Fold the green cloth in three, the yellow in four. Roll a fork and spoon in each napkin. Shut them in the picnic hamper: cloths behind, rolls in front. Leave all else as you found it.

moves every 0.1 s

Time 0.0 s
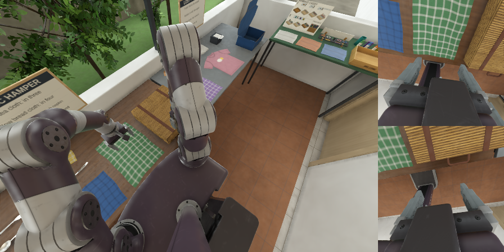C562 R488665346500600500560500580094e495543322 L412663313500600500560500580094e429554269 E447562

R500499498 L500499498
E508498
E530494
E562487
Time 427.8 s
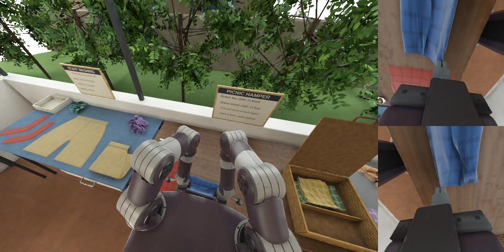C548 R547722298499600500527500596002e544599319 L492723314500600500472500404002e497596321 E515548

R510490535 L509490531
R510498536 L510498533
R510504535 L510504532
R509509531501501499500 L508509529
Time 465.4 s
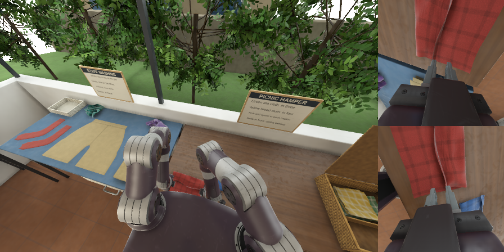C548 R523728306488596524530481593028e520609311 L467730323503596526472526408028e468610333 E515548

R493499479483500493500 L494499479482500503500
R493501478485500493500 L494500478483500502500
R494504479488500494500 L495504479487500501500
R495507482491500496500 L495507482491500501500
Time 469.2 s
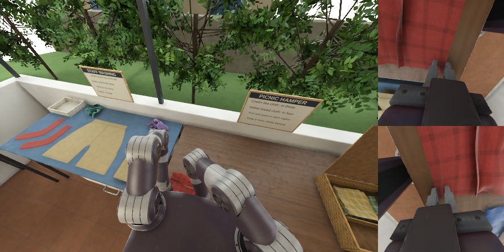C548 R518739293500600500529500596020e508614305 L464740309500600500471500404020e465617335 E515548

hold
hold
hold
R501500500500500500497 L501500499501500500496
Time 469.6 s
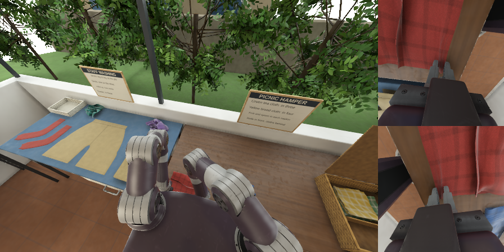C548 R518739293500600500529500596013e508614305 L464740309500600500471500404012e465617335 E515548

hold
L501500499500500500500
R500501499
hold
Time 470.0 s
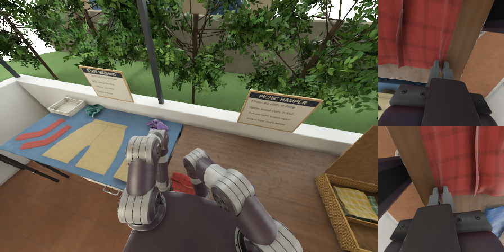C548 R518739293500600500529500596013e508614306 L464740309500600500471500404012e465617335 E515548

hold
R501500499501500500494 L500500499500500500494
R501501499500500500494 L500500499500500500494
R500500499500500500495 L501500499500500500495
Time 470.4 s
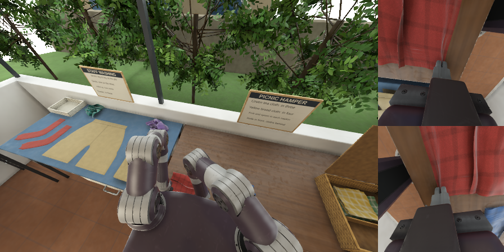C548 R518739293500600500529500596003e508614305 L464740309500600500471500404002e465617335 E515548

hold
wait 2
L500500500
hold
hold
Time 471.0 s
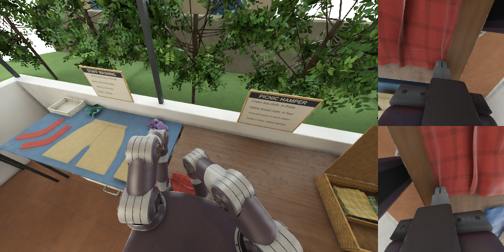C548 R518739293500600500528500596002e508614305 L464740309500600500471500404002e465617335 E515548

R501499499 L501499499
R501497499 L500497499
R501494500 L500494500
R501490501 L500490501
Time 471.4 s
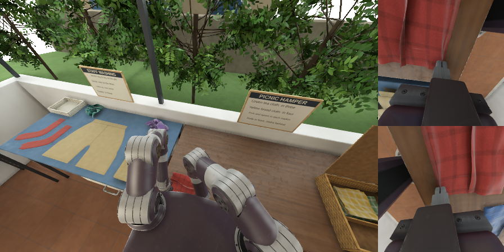C548 R518737293500600500528500596002e508613305 L464738309500600500471500404002e465616335 E515548

R502484502 L502485503
R503478505 L503479505
R504474509 L504474509
R505472514 L505472513
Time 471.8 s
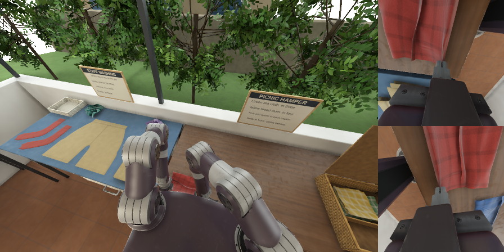C548 R519728297500600500528500596002e511604307 L465729313500600500471500404002e466607335 E515548

R507474519500500500500 L506473519
R508477523 L508477523
R509483528 L509483528
R510489531 L510488531
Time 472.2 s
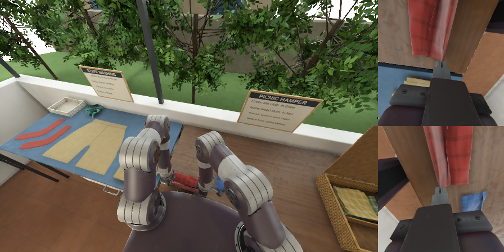C548 R523719308500600500528500596002e519594311 L468721324500600500471500404002e469595335 E515548

R510497533 L510496533
R510503532 L510503533
R509509530 L510509530
R508513527 L509512527
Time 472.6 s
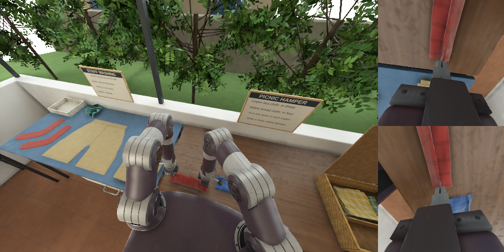C548 R526721321500600500528500596002e527594316 L472723337500600499471499404002e472595337 E515548

R507518523 L508516524
R507520521 L507519521
R506520518 L506520519
R506518516 L506518517
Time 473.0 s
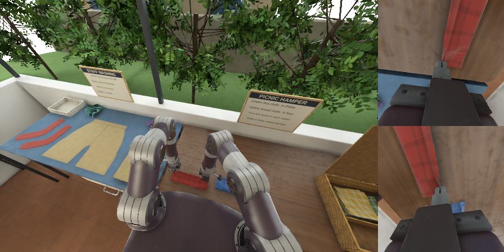C548 R529730330500600500528500596002e531603320 L474731346500600499471499404002e474603340 E515548

R505516512 L505515513e504517509
R504513510e503510504 L504513511e503514510
R503510508500500500500e502507504 L503510508e502512508
R502507506 L502507505
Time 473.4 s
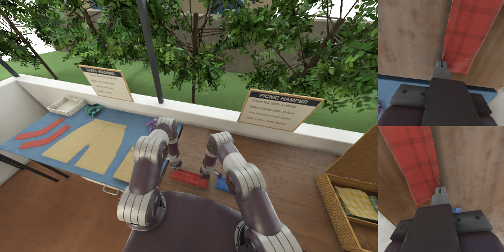C548 R530734334500600500528500596002e533608322 L476735350500600500471500404002e475607343 E515548

R501505503 L501504503
R501503501501500500500 L501502501
R501501500 L501500500
hold
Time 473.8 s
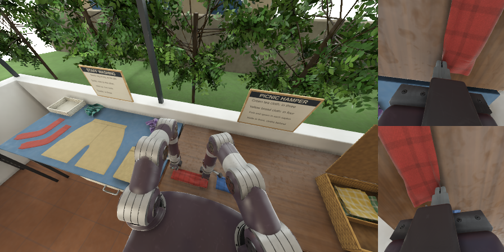C548 R531735335500600500528500596002e534610323 L476736351500600500471500404002e475609344 E515548

hold
R501500501 L501501503
R502501502 L502502506
R502502503 L503501506
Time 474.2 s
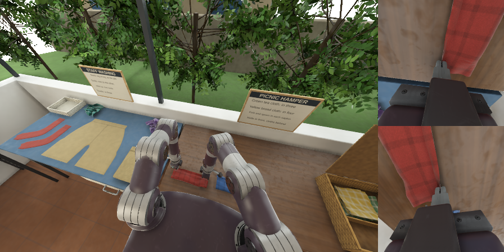C548 R531736336500600500528500596002e534610323 L476737353500600500471500404002e475610344 E515548

R501502503500500500512e501503502 L502501505500500500512e500503497
Re502502501 Le499503498
hold
hold
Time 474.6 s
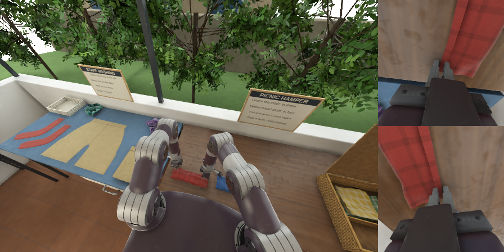C548 R531735337500600500528500596014e534610323 L477736354500600500471500404014e475609344 E515548

hold
L501499499
hold
hold
R501499499
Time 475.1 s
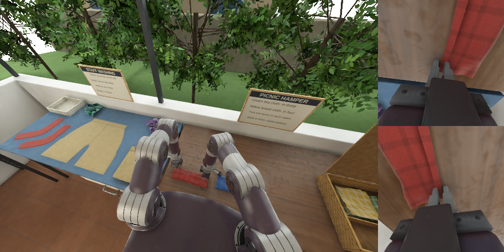C548 R531735337500600500528500596014e534610323 L477737354500600500471500404014e475610344 E515548

hold
hold
R500498500 L500498500
R500496500 L501496500
R501493501 L501492500
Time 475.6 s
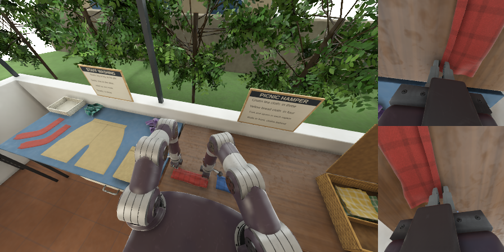C548 R531734337500600500528500596014e534609323 L477736355500600500471500404014e475609344 E515548

R502490500500500500506 L501489500500500500506
R502485499 L501485500
R505481497500500500519 L503482497500500500519
R517478492 L508478491
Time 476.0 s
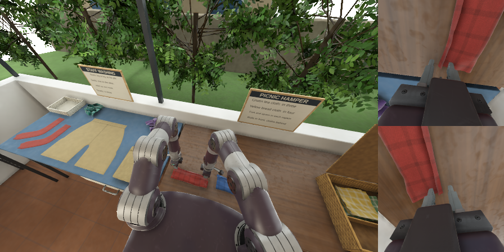C548 R532729337500600500528500596039e535604323 L477730355500600500471500404039e476603343 E515548

R530477486500500500511 L515477483500500500511e512478487
R538484480e516486500 L519483479e517484487
R542493478500500500510 L521492478500500500510
R546498475 L522498477
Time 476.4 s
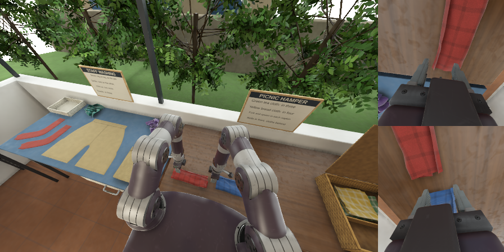C548 R546724330500600500528500596060e547598324 L484725347500600500471500404060e482598339 E515548

R549499474500500499508 L523498477500500500508
R550499471 L523498477
R549499470 L523498477
R544499473 L520498479
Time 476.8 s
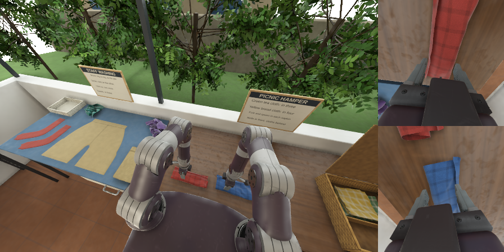C548 R566723319499600500528500596068e567597321 L493725338500600500471500404068e492597332 E515548

R538500477499500499508 L517499483500500499508
R528500483 L512500488
R518499489 L508499492
R508499494 L503499496499500500500
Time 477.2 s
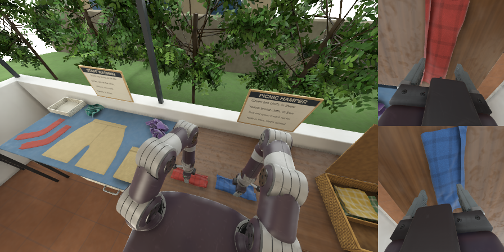C548 R578724312499600500528500596076e580597317 L499725333500600501471501404076e496597328 E515548

hold
Le510499515
hold
hold
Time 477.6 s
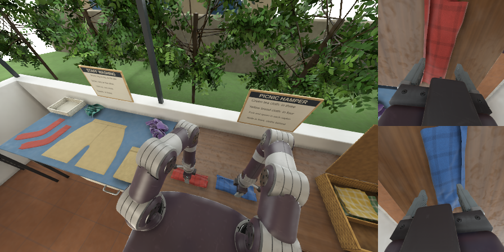C548 R579724311500600500528500596076e581597317 L499725332500600500471500404076e497597328 E515548

hold
hold
L498500499
hold
L499499499
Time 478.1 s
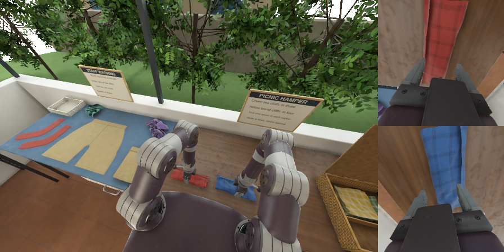C548 R579724311500600500528500596076e581597317 L499725332500600500471500404076e497597328 E515548

hold
hold
R500503499 L500503499
R499508499 L500508498
R498514500 L500514498
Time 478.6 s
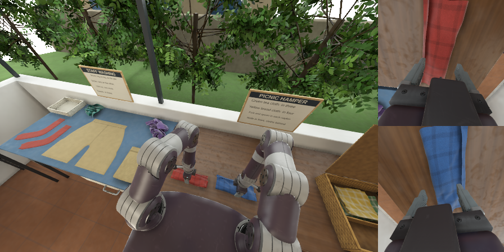C548 R579725311500600500528500596076e581599317 L499726332500600500471500404076e497599328 E515548

R498518500500500500492 L500519498501500500496
R499519499 L500521498
R499518499 L500519498
R499515499 L500515499
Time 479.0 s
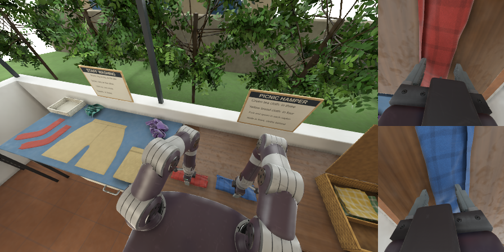C548 R579733311500600499528501596068e581607318 L499735331500600500471500404072e498607328 E515548

R499511499 L499510499
R499506499 L499506499
hold
R500500499
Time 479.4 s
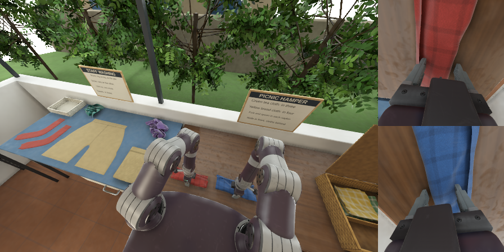C548 R579737311500600500528500596068e581611318 L499738331500600500471500404072e499611329 E515548

L500499500
hold
R499499500
R499499500501500500497 L499500499500500500497
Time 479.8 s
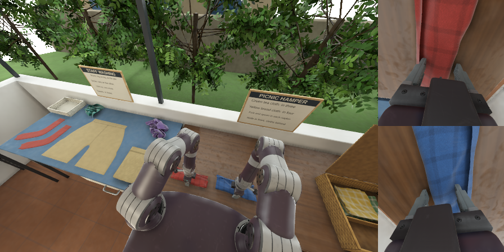C548 R579737312500600500528500596068e581611318 L499738331500600500471500404072e499610329 E515548

hold
R499499499500500500497 L499499499500500500497
hold
L500499500500500500497
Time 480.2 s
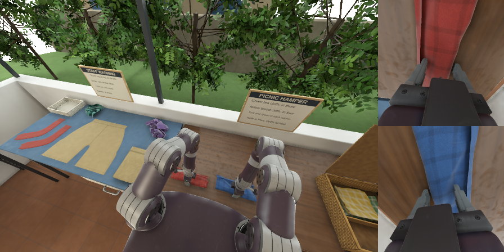C548 R579737312500600500528500596062e581611318 L499738331500600500471500404063e499611329 E515548

hold
L499499499500500500497
hold
R500499499500500500497 L499500499500500500497
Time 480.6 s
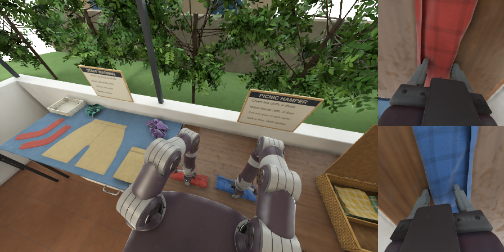C548 R579737312500600500528500596060e581611318 L499738331500600500471500404057e499610329 E515548

hold
R500499499500500500497 L500499500500500500497
hold
R499500499500500500497 L500499499500500499497
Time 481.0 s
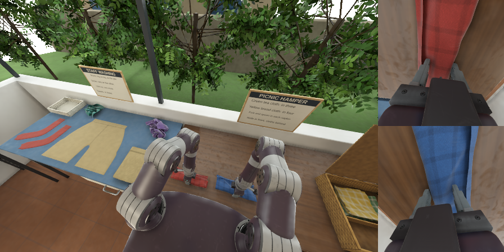C548 R579737311500600500528500596053e581611318 L499738331500600500471500404051e499610329 E515548

hold
R499499500500500500497 L499499499500500500497
hold
hold
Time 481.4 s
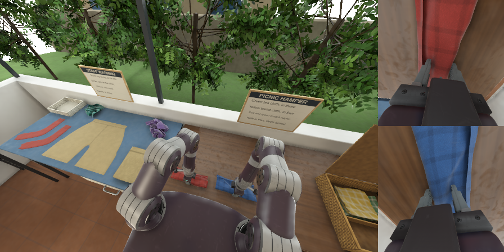C548 R579737312500600500528500596050e581611318 L499738331500600500471500404048e498610329 E515548

hold
R500499499500500500497 L499500500500500500497
hold
R499499499500500500497 L500499499500500500497
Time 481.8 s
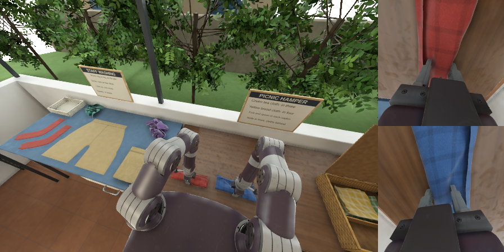C548 R579737312500600500528500596044e581611318 L499738331500600500471500404042e498611329 E515548

L500499499
R499499499501500500497 L499499499500500500497
hold
R500500499500500500497
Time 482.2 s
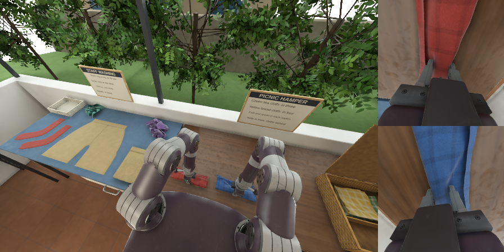C548 R579737311500600500528500596038e581611318 L499738331500600500471500404039e498610329 E515548

hold
hold
R499499500
R499499500500500499497 L500500499501500500497
hold
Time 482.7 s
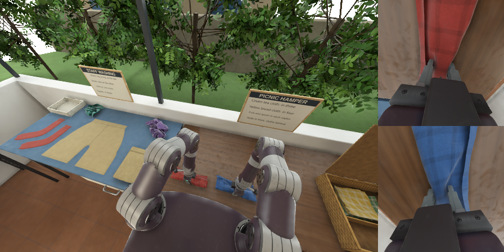C548 R579737312500600500528500596035e581611318 L499738331500600500471500404036e498611329 E515548

R499499499500500500497 L499499499500500500497
L499499500
R500499499500500500497 L499499500500500500497
hold
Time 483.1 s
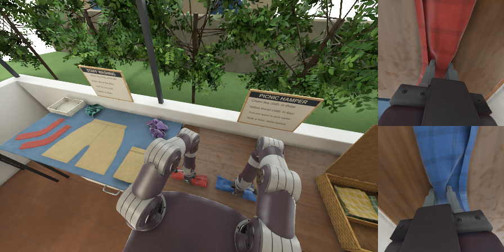C548 R579737311500600500528500596029e581611318 L499738331500600500471500404030e498611329 E515548

R499499499500500500497 L500499499500500500497
hold
R499499499500500500497 L500500499500500499497
hold
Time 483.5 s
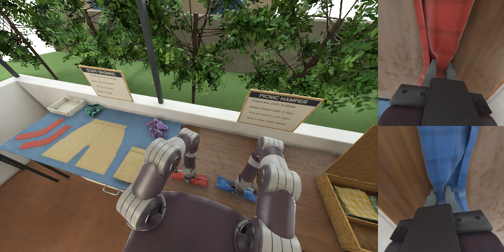C548 R579737311500600500528500596023e581611318 L500738331500600500471500404025e498611329 E515548

R500499500500500500497 L499499500500500500497
hold
R500499499501500500497 L499500499500500500497
hold
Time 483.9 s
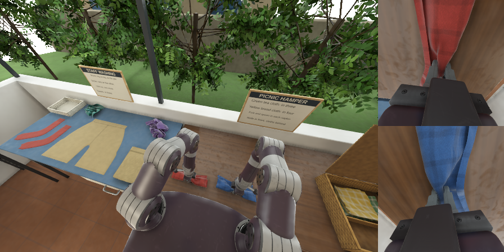C548 R579737312500600500528500596017e581611318 L499738331500600500471500404019e498611329 E515548

R499499499500500500497 L499499499500500500497
hold
R499499500500500500497 L500500499500500500497
hold
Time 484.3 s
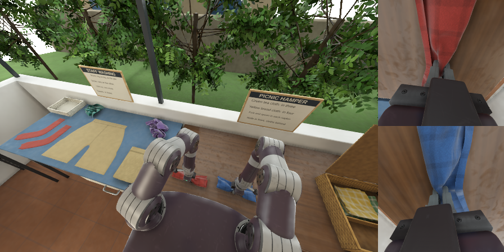C548 R579737311500600500528500596013e581611318 L499738331500600500471500404015e498610329 E515548

R500500499500500500497 L499500499500500500497
hold
hold
L500500499500500500497
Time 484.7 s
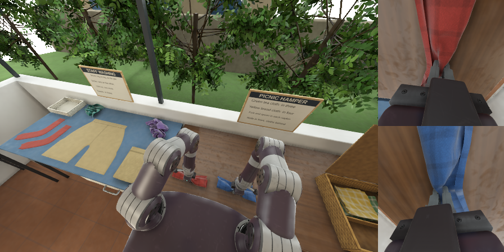C548 R579737312500600500528500596012e581611318 L499738332500600500471500404014e498610329 E515548

hold
L499501499
hold
hold
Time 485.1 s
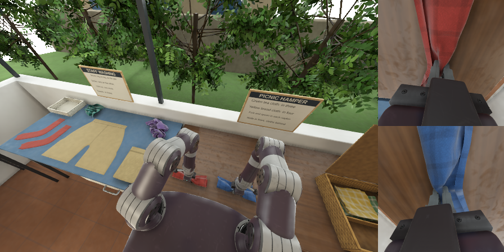C548 R579737312500600500528500596012e581611318 L500738331500600500471500404013e498610329 E515548

hold
hold
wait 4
R499498500 L500500499
R499496500 L500498499
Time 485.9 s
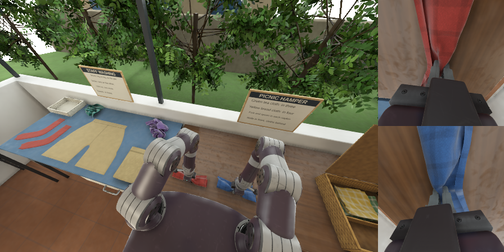C548 R579737312500600500528500596012e581611318 L500738331500600500471500404012e498610329 E515548

R500493499 L499493499
R500488499 L499488499500500500497
R499480499500500500497 L499481499
R499474499 L499475499
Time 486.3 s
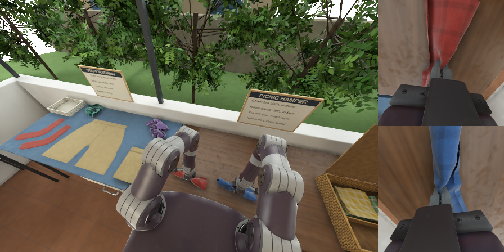C548 R579732311500600500528500596006e581606318 L499733331500600500471500404008e498606328 E515548

R499471500500500500497 L499472499500500500497
R499473500 L499472500
R499478499 L499478500
R500485499500500500507 L500485499
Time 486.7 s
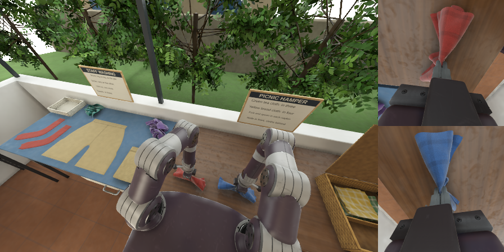C548 R579721311500600500528500596006e580595316 L499722331500600500471500404003e497595327 E515548

R500492500e500494498 L500492499e502493502
hold
hold
hold
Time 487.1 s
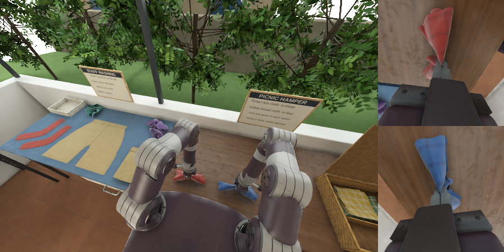C548 R579720312500600500528500596006e580594316 L499721331500600500471500404003e497594327 E515548

hold
hold
hold
hold
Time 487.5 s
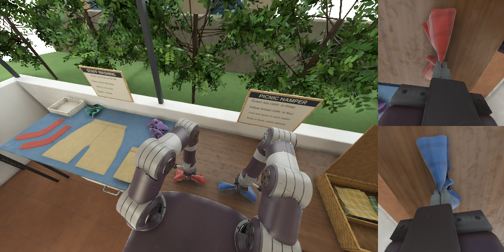C548 R579720312500600500528500596006e580594316 L499721331500600500471500404003e497594327 E515548

hold
hold
R498498499
hold
